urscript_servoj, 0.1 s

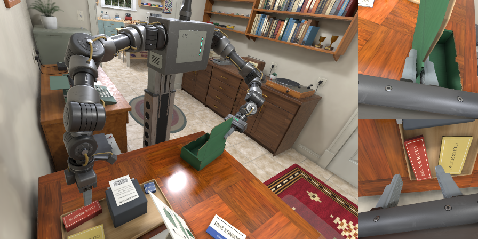R joints 86 67 -120 58 -59 11 -2, 433 -715 121, 0 -9 -100, 100 -4 0, 59. L joints 59 22 -87 85 -29 9 51, 516 -60 146, 1 -86 -50, -100 -1 0, 8. Torso joints 812. Base. Camera 874 -783 668, -59 62 -52, 66 74 13
servoj([1.4991, 1.1697, -2.1023, 1.0093, -1.0319, 0.1918, -0.0335]) # right
rq_move(118) # right
servoj([1.0335, 0.3861, -1.5138, 1.4808, -0.5045, 0.1590, 0.8887]) # left
rq_move(236) # left
set_torso([0.812])
set_base([0.000, 0.000, 0.0000])

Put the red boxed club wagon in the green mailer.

servoj([1.5100, 1.1728, -2.1071, 1.0141, -1.0365, 0.1913, -0.0337]) # right
servoj([1.0552, 0.3982, -1.4994, 1.5204, -0.5220, 0.1463, 0.9196]) # left
rq_move(245) # left
set_torso([0.794])
set_base([0.000, 0.000, -0.0002])
